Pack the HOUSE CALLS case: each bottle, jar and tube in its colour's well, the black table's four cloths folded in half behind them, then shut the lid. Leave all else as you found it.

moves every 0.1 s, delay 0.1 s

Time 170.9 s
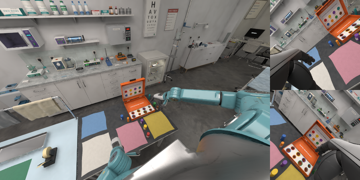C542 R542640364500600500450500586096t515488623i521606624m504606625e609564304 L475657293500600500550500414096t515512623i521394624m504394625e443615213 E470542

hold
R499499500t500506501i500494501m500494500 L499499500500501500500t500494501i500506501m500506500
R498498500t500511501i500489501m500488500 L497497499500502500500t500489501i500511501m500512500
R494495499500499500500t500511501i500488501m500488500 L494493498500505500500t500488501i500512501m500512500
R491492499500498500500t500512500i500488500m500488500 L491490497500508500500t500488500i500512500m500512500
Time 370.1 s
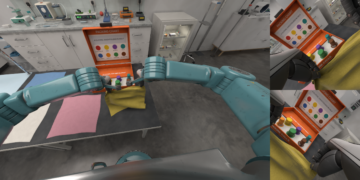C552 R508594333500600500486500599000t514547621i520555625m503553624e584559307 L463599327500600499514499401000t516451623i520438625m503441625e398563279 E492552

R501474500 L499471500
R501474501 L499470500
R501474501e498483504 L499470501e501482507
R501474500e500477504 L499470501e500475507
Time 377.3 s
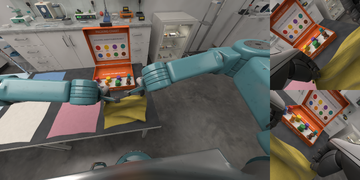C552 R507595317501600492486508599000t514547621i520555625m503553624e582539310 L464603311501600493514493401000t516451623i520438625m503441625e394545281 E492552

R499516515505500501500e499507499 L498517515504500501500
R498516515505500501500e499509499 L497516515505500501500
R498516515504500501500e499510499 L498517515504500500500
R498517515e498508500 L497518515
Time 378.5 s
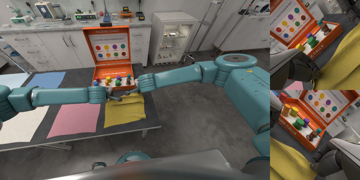C552 R504617337500600499486501599000t514547621i520555625m503553624e580550310 L461624329500600500514500401000t516451623i520438625m503441625e397556281 E492552

R498517513 L499506502
R499516510e495505500 L500504501
R499513507
R499509504
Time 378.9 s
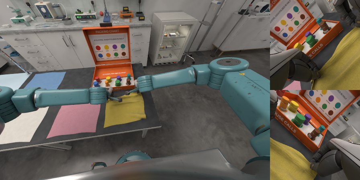C552 R504624342500600499486501599000t514547621i520555625m503553624e578553310 L461626330500600500514500401000t516451623i520438625m503441625e398558281 E492552

R500506502 L500501500
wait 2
R500500500
hold
Rm501493496 Lt503474486m501508496
Rt503509495i500490495m501500498 Lt501486493i500511496m501502498
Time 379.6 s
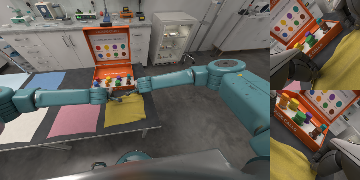C552 R503626343499600500486500599000t514547621i520555625m503553624e577554310 L461626330500600500514500401000t516451623i520438625m503441625e398558281 E492552

Rt502488502i501507500m501513501 Lt500512500i501497499m501491500
Rt501472503i501517500m501519501 Lt499527501i501487500m501486500
Rt501469503i500521500m500517501 Lt500528501i501485501m500483501
Rt500479502m500513501 Lt499523501m500489501
Rt500492500i500507500 Lt499511500m500495500
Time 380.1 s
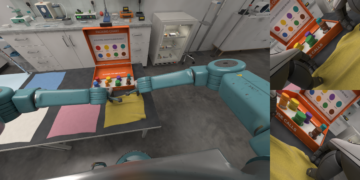C552 R504626343500600500486500599030t515525624i521570625m504570625e577554310 L461626330500600500514500401029t516472624i521428625m504428625e398558281 E492552

Rt500499500m500503500 Li500499500
hold
Ri500499500
hold
hold
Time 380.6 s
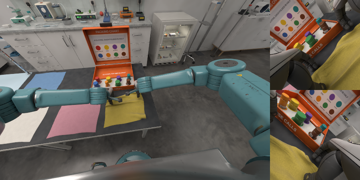C552 R504626343499600500486500599044t515517624i521576625m504576625e577554310 L461626330500600500514500401044t515483624i522423625m504423625e398558281 E492552

hold
R500499501 L500499501
R500497502 L500497502
R500493502 L500494502
R500490501501501499500 L500491501e499492502
R500486501 L499486501e498489502
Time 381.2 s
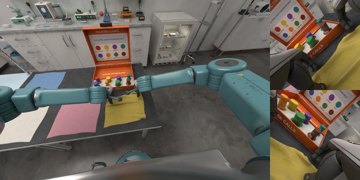C552 R504624344499600500486500599044t515517624i521576625m504576625e577554310 L461625330500600500514500401045t515483624i522423625m504423625e398557281 E492552

R499484500500500500500 L500484501
R500489498 L500488499
R501495495 L500494497
R502499490 L499498494
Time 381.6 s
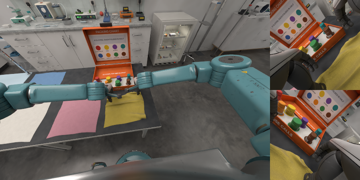C552 R503619344500600500486500599044t515517624i521576625m504576625e578551310 L461619330500600500514500401045t515483624i522423625m504423625e397553282 E492552

R502500484 L499499491
R503501480 L499500488
R503500479e503500499 L499500487
R503501481e502499500 L499501488
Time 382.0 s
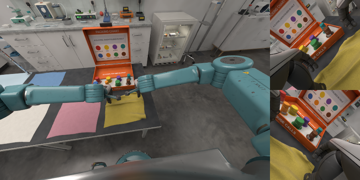C552 R504618337500600500486500599044t515517624i521576625m504576625e579552310 L461619327500600500514500401045t515483624i522423625m504423625e396554281 E492552

R502502483 L500502489
R503505484500500500500 L500505489501500500500
R502507485501500500500 L499507490
R502508488 L499508491
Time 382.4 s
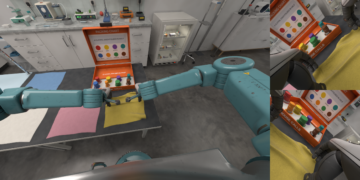C552 R506619330500600501486499599044t515517624i521576625m504576625e580552309 L460619322500600501514501401045t515483624i522423625m504423625e394555279 E492552

R501508491 L499507494
R501506494 L500505496
R501503496 L500503498
L500501499501500500500
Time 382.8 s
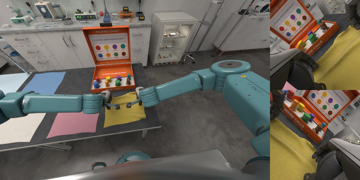C552 R506622326500600501487499599044t515517624i521576625m504576625e580555309 L460622319500600501514501401045t515483624i522423625m504423625e394557278 E492552

hold
hold
hold
R499502505 L500502501
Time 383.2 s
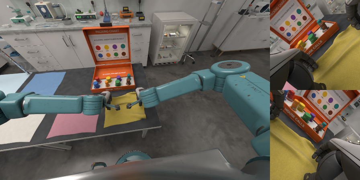C552 R506622325500600501486499599044t515517624i521576625m504576625e580555309 L460622319500600502514502401045t515483624i522423625m504423625e394557278 E492552

R499503509 L500503501e501497502
R499505509 L500505501499501501500e502498502
R500506506 L500506501
R500508502 L500508500
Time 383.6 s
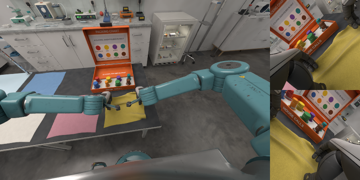C552 R506624328500600501486499599044t515517624i521576625m504576625e580555309 L460624319499600501514502401045t515483624i522423625m504423625e394557278 E492552

R500508500 L500508500
R500505500 L500505500
hold
hold
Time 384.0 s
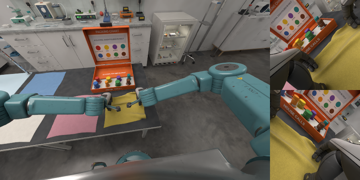C552 R506627329500600501486499599044t515517624i521576625m504576625e580557308 L460627319499600501513502401045t515483624i522423625m504423625e395558278 E492552

hold
R500501500 L500502500
R500502500 L500503500
R500503500 L500504500
R499504500 L500505500m500500501
hold
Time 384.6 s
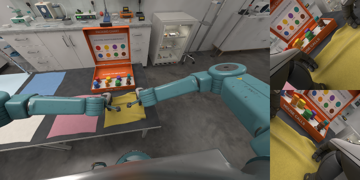C552 R506627329500600501486498599044t515517624i521576625m504576625e580557308 L460627320499600502514502401045t515483624i521424625m504423625e395559278 E492552

R500504500 Lt501499500i499500500
hold
Rt501500501
L499504499
Rt502500501
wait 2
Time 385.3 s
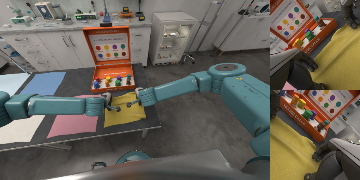C552 R506627329500600501486499599044t514517625i521576625m504576625e580557309 L460627320499600502513502401045t515483624i521424625m504423625e395559278 E492552

R501504500 Li501500501m500501501
L500504500500500500500
Rt502500500
R500503500 Lt501498500
hold
Rt502500500 Li500500499
hold
Rt503500500
Lm500499500
R500503500499500500500t503501500 L500504499500500500500t502497500
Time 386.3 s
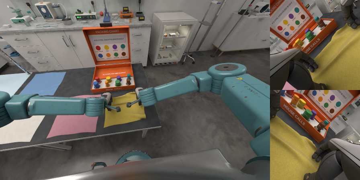C552 R506627329500600501486499599044t515517624i521576625m504576625e580557309 L460627320499600503513503401044t515483624i521424625m504424626e395559278 E492552

R500504500
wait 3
Lm500501499
Rm500501501
Lm500501500
hold
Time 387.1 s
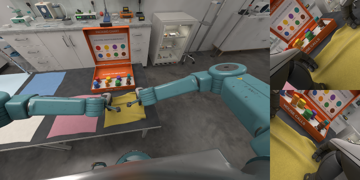C552 R506627329500600500486500599044t515517624i521576625m504576625e580557309 L460627319499600502513502401043t515482624i521424625m504424625e395559278 E492552

Lt502499501
Rt502503500i500498500m500498500 Lt501497500i500502500m500502500
Rt501505500i500496500m500495500 Lt501495500i500504500m500505500
Rt500505500 L499504500501500500500i500504500
Ri500496500m500495500 Lt501495500i500504500m500505500
Rt500506500i500496501m500500499 L499503501i500504500m500505500
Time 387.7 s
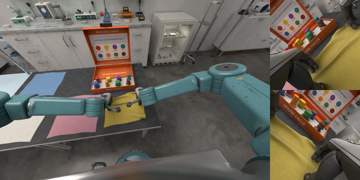C552 R506627329500600501486499599041t515517625i521572625m504574625e580557309 L460627319499600503513503401039t515482625i521427625m504428625e395559278 E492552

Rt501501500m500501500 Lt500495500i500504500m500505500
Ri500495500 Lt500494500i500504500m500505500
Ri500493500 L499504501t500498499i500504500m500505500
Ri500493500 L499504501i500504500m500505500
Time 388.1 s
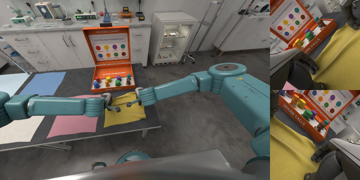C552 R506627329499600501486499599039t514517625i521569626m504574625e580557309 L460627319499600503513503401033t514481625i521432625m504434625e394559278 E492552

Rt501503500i500497499 Li500504500m500505500
R501505498t501515498i500490497m500495499 Lt501498500i500504500m500505500
R501505498t502526494i500483494m500491498 Lt501498500i500504500m500505500
R501505500499500499500t503533490i499481493m500488497 Li500505500m500505500
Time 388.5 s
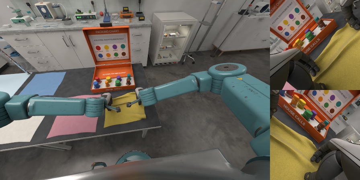C552 R506627329499600500486500599031t515521624i521562624m504572625e580557309 L460627320499600503513503401029t515482624i521436625m504440625e394559278 E492552

R501504502t503529490i499486494m500490497 Li500505500m500505500
Ri499487496m500493499 Li500505500m500505500
R500502499i500487496m500494499 Li500505500m500505500
R500503500t503516494i500486495m500495499 Li500505500m500505500
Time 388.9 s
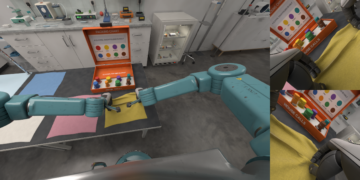C552 R506628329500600500486500599002t515540620i520554623m504561622e580558308 L460627319499600503513503401024t515483624i521442626m504446625e395559278 E492552

R500504499t503517493i499484494m500495499 Li500506500m500505500
Rt502519493i499484494m500495500 Li500506499m500506499
Rt503519492i500482493 Li500506499m500501499
Rt503521491i499482492m501496499 Li500505499
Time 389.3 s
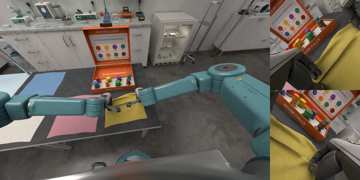C552 R506628329500600500487500599000t515541621i523553624m504555622e580558309 L460627320499600503513503401018t515483624i521449625m504450626e395559278 E492552

R500504500t504521491i497481492m501496499 L499504500t501495500m500501500
R502504500 Lt501484498i499505498m500505499
Rt505522491m500496499 Lt502473494i498512494m501509496
Rt505523490i497481491m500495498 Lt504464489i498517491m501512494
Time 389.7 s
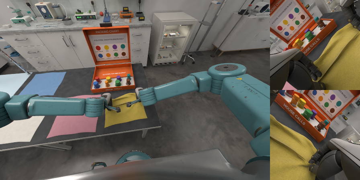C552 R506627329500600500486499599000t514541622i522551624m505554623e580558309 L460627319499600502513503401010t514479624i521455624m504453625e394559278 E492552

Ri497480491 Lt503470490i499514493
Rt505524489m500494498 Li499513493
R500504499i497480491 Lt503477491i498514492
Rt505525488i497480490 L499504500t503476490
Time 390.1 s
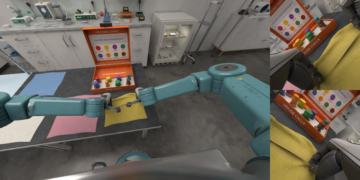C552 R506627329500600500486500599000t513540622i522550625m504553623e580558309 L460627320499600503513503401000t515466622i520459622m505457623e395559278 E492552

Rt505526488i497480490m500494497 Lt503475490i498514492
Ri497480490
hold
R501504500i497479490 L499505500
Rm501493497
Rt506527488 L499504500
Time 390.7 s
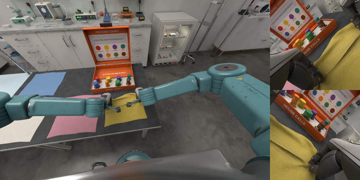C552 R506627329500600500486500599000t513540623i522549625m504553623e580558309 L460627320499600504513504401000t515465622i520458623m505457623e395559278 E492552

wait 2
R500502500t506528487i497479489 L499502499
R500499500m500492496 L499499499
R500496500 L499496500
R501493500 L500493500
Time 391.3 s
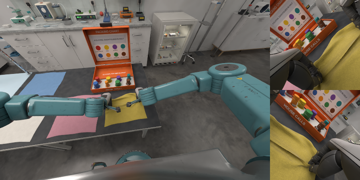C552 R506627329500600500486500599000t513541623i522549625m504553624e580557308 L460627319499600503513503401000t515465622i521458623m505457623e394559278 E492552

R500490500 L500491500
R500490500 L500490500
R500491501 L500491500
R500493500 L500493500
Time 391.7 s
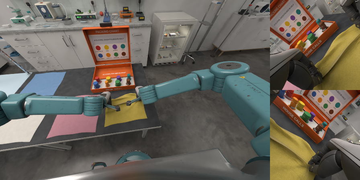C552 R506623329500600500486500599000t513541623i522550625m503553624e580556309 L460623319499600503513503401000t515464622i521458623m505457623e394558278 E492552

R500496500
L500499500
hold
hold
R500499500 L500498500
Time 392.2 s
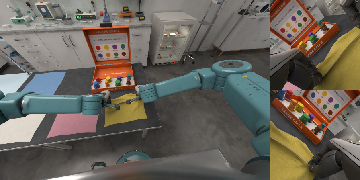C552 R506621329500600500486500599000t513541623i522550625m503553624e581555309 L460621319499600503513503401000t515464622i521458623m505457623e394557278 E492552

R500496500 L500496500
R500491500 L500492501499500500500
R500487500 L500487501
R499483500e501488502 L501482501498499499500e499487503
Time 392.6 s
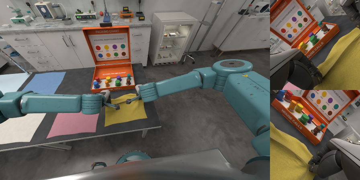C552 R506619329500600500486500599000t513541623i522550625m503553624e581554309 L460619319499600503513503401000t515464622i521458623m505457623e393556278 E492552

R499479500500499500500e501485503 L501479502
R499477500 L500477503498500500500
R500477500 L500477502
R500477500 L500477503
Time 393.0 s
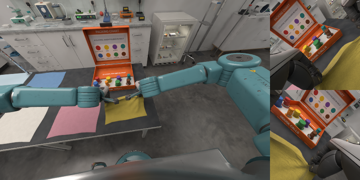C552 R506611329500600500485500599000t512541623i522550625m503553624e582548310 L460611320500600500514500401000t515464622i521458623m505457623e393550279 E492552

R500477500 L500477503
R499477501 L500477504
R499477501 L500477504e499485501
R500477501 L499477505e499484501
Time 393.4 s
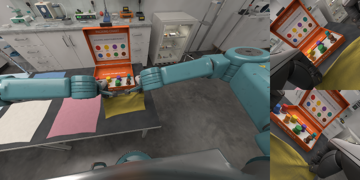C552 R506601329500600500485500599000t512541623i522550625m503553624e582544310 L460601321500600500514500401000t515464622i521458623m505457623e392545280 E492552

R500477502 L499477505e499485501
R500478502 L499478505
R499478502e500485500 L499478506
R500481501e500486500 L500480505
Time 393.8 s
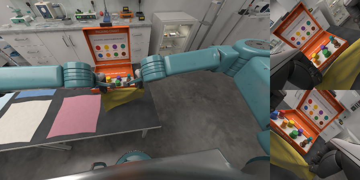C552 R505591329500600500485500599000t512541623i522550625m503553624e583538310 L460591323500600500514500401000t515464622i521458623m505457623e392539280 E492552

R500485501 L500485504
R500490501 L500490503
R500494501 L499494502
R500497501
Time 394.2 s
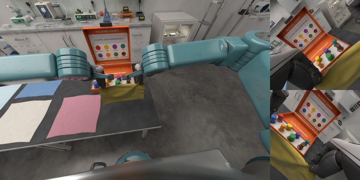C552 R505584330500600500485500599000t512541623i522550625m503553624e583534310 L460584325500600500514500401000t515464622i521458623m505457623e392536280 E492552

L500499500
hold
hold
B501501500
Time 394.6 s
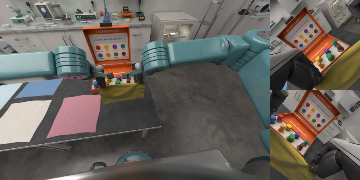C552 R505584330500600500485500599000t512541623i522550625m503553624e583533310 L460583325500600500514500401000t515464622i521458623m505457623e392535280 E492552

B507506500
B518515500
B530525500
L497502503 B537531500
